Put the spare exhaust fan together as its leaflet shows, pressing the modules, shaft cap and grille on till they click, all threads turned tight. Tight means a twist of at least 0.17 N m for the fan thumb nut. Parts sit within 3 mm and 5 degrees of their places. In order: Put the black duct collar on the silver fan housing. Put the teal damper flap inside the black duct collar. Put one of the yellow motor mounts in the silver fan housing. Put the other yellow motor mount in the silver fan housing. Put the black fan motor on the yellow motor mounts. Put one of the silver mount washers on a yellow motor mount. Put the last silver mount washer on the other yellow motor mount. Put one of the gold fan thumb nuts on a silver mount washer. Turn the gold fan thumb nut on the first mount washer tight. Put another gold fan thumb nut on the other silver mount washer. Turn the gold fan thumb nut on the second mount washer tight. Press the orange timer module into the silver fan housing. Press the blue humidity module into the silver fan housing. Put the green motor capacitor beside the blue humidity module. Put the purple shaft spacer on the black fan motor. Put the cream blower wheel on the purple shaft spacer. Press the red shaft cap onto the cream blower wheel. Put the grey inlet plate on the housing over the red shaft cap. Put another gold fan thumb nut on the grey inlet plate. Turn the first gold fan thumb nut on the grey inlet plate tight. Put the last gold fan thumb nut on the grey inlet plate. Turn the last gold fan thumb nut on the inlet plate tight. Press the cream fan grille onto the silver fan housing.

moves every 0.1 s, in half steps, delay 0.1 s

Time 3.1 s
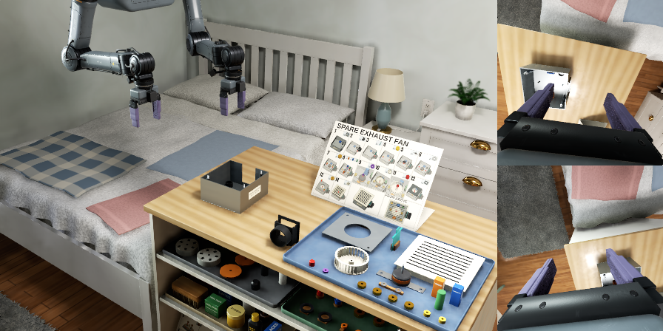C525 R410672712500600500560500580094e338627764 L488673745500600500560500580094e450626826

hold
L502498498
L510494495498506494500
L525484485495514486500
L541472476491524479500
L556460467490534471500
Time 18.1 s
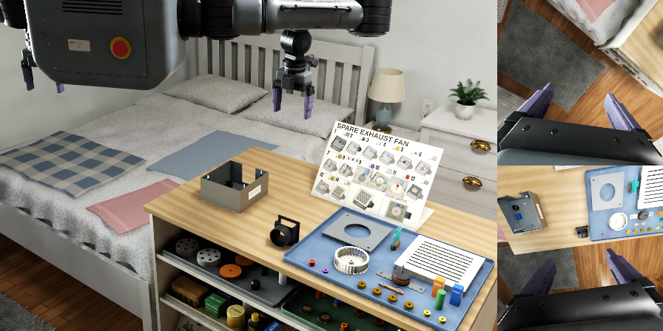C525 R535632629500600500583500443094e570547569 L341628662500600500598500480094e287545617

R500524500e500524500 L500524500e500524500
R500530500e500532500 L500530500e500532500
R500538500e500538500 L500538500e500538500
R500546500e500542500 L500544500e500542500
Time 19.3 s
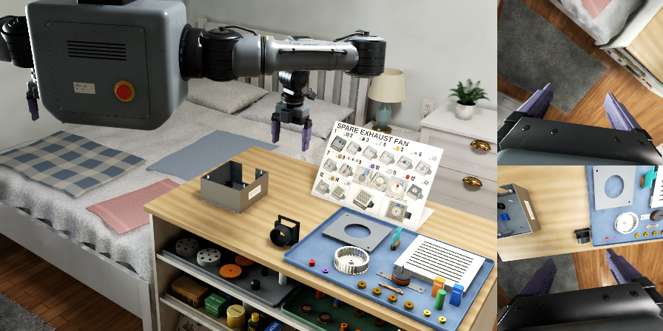C525 R535659629500600500583500444094e570572569 L341654662500600500598500480094e287569617

R500540498e500540500 L500542500e500540500
R500540500e500540500 L500540500e500540500
R500538500e500538500 L500538500e500540500
R500538500e500538500 L500536500e500538500
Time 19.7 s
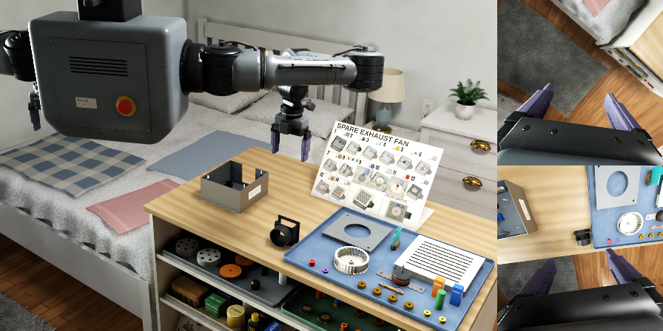C525 R535668629500600500583500444094e570583569 L341664662500600500598500480094e287580617

R500538500e500536500 L500538500e500536500
R500534500e500534500 L500534500e500536500
R500534502e500536500 L500534500e500536500
R500536500e500536500 L500536500e500536500
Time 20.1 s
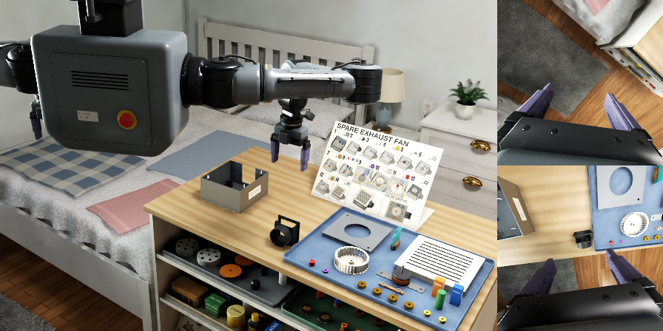C525 R535676629500600500583500443094e570591569 L341672662500600500598500480094e287588617

R500536500e500536500 L500536500e500536500
R500534500e500536500 L500536500e500536500
R500534500e500536500 L500534500e500534500
R500534500e500534500 L500534500e500534500
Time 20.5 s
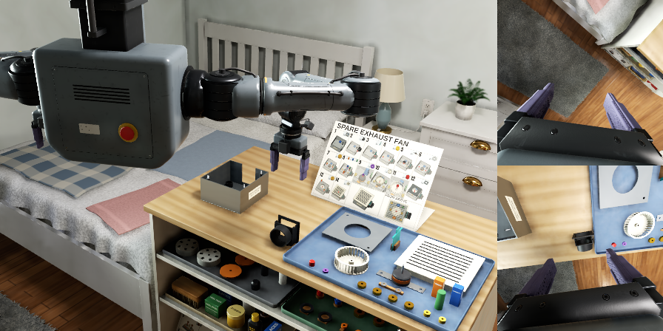C525 R535683629500600500583500444094e570597569 L341679662500600500598500480094e287594617

R500534500e500534500 L500532500e500534500
R500534500e500534500 L500534500e500534500
R500532500e500532500 L500534500e500532500
R500530500e500530500 L500532500e500532500
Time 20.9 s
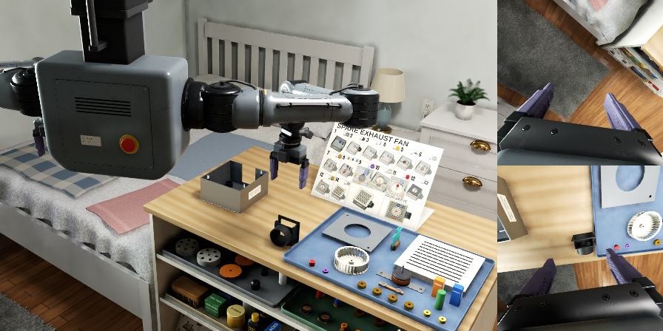C525 R535691629500600500583500444094e570604569 L341686662500600500598500480094e287601617

R500532500e500532500 L500532500e500532500
R500534500e500532500 L500532500e500532500
R500532500e500532500 L500530500e500532500
R500530500e500532498 L500530500e500532500
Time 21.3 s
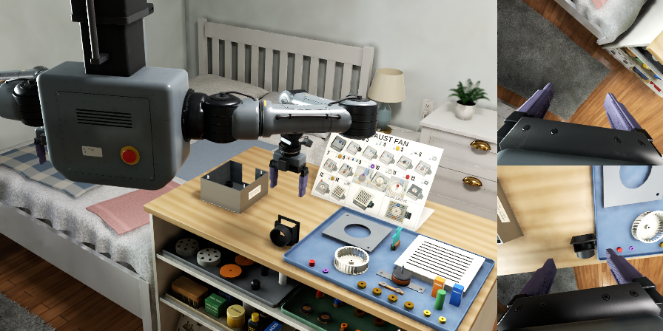C525 R535698629500600500583500444094e570611569 L341693662500600500598500480094e287608617

R500532500e500532498 L500532500e500532500
R500530500e500530500 L500530500e500530500
R500522500e500528498 L500522500e500528498
R500512500e500522498 L500512500e500522498
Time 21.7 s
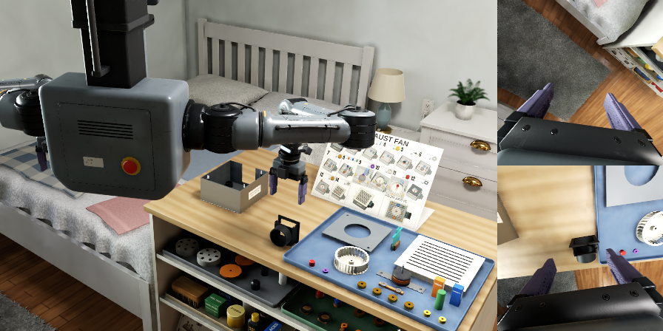C525 R535704629500600500583500444094e570618569 L341700662500600500598500480094e287615617

hold
L500502500
hold
hold
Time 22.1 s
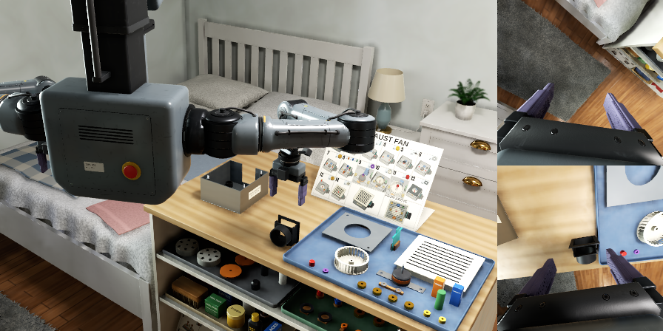C525 R535705629500600500582500443094e570621569 L341701662500600500598500480094e287618617

hold
R500510496500500500492
R499524490
R497542482500502500500
R497554478
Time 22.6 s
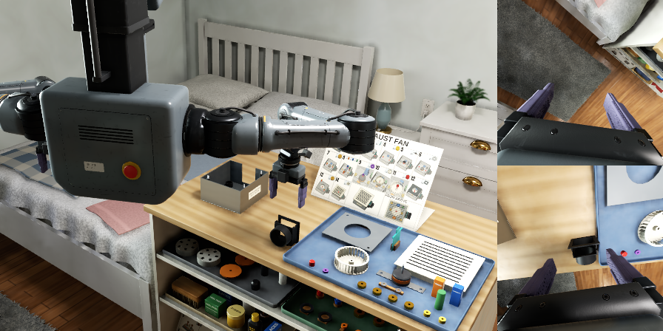C525 R535709628500600500582500443094e570622568 L341701662500600500598500480094e287618617

R499550480502502500500
R499538484
R498520492500502500500
L500500500
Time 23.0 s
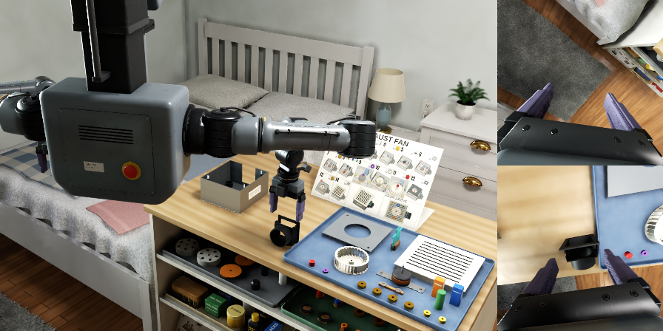C525 R534718624500600500582500442086e571624566 L341701662500600500598500480094e287618617

hold
hold
R502508498
R502518498
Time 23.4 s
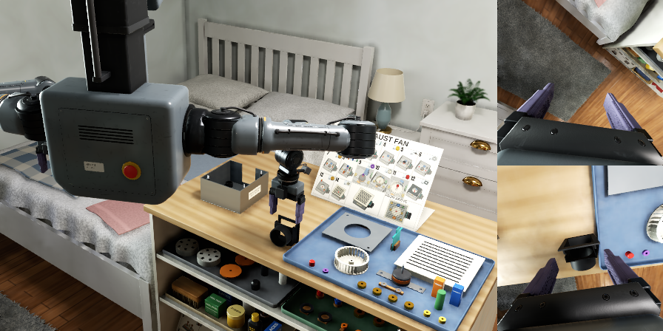C525 R534719624500600500581500442086e570624566 L341701662500600500598500480094e287618617

R500528500
R500534500
R500536500
R500532500
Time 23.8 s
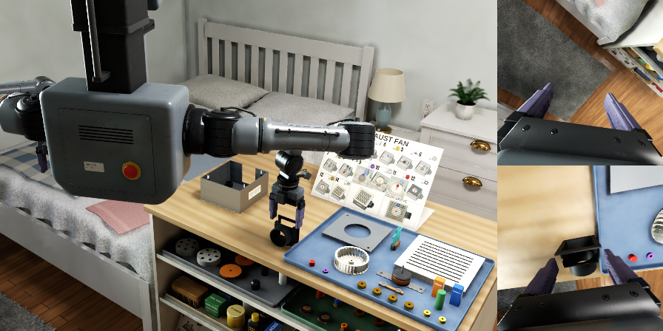C525 R534724624500600500581500442086e570626567 L341701662500600500598500480094e287618617

R500524500
R500516500
R500510500
hold
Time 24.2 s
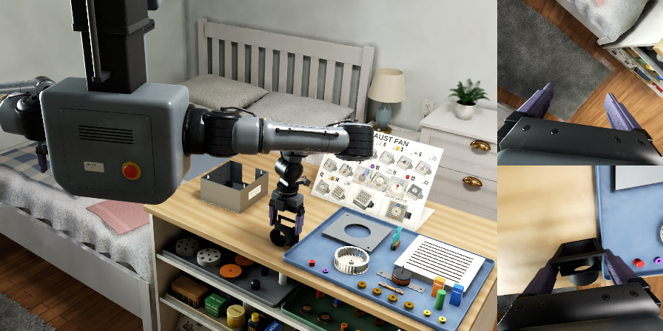C525 R534730624500600500581500442086e570628569 L341701662500600500598500480094e287618617

R500500500
R500498500500500500460
R500498500500500500460
R500500500500500500460
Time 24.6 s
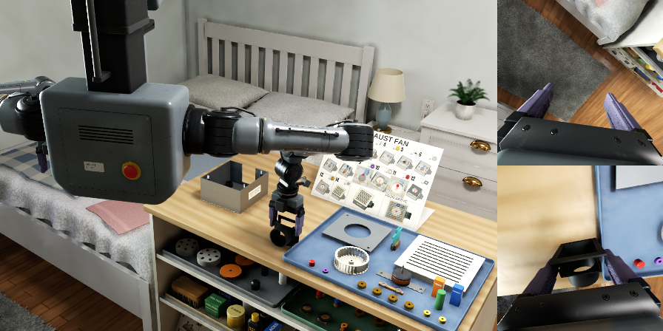C525 R534730624500600500581500442086e570628569 L341701662500600500598500480094e287618617

hold
hold
R500500500500500500460
R500500500500500500490
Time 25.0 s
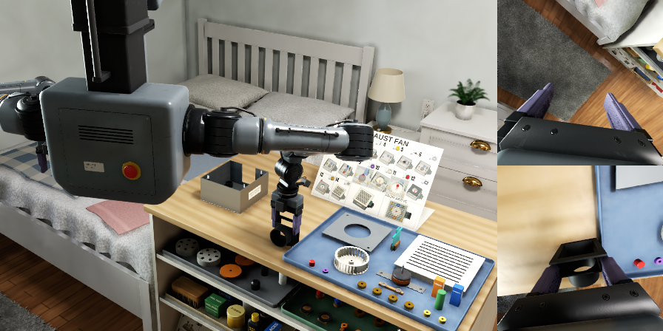C525 R534730623500600500581500442068e570628569 L341701662500600500598500480094e287618617

R500500500500500500490
R500500500500500500490
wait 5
R500476500
R498452502500496500500
R495450510500488500500
R489458517500478500500
